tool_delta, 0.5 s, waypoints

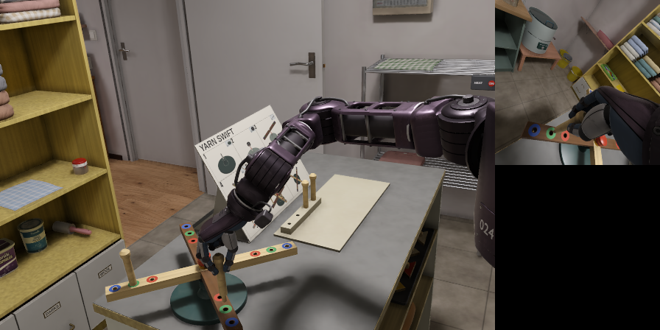R -86 480 703, 0 100 0, -100 0 6, 7, tips 12 30 104, 20 48 105, 6 51 105, -8 36 47, -18 35 42. Base. Camera 666, -3 38 93, 100 7 0

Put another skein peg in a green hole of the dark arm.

R500497513498500500493t501514495i498493498m499492497r500500500l500500500 B500500500
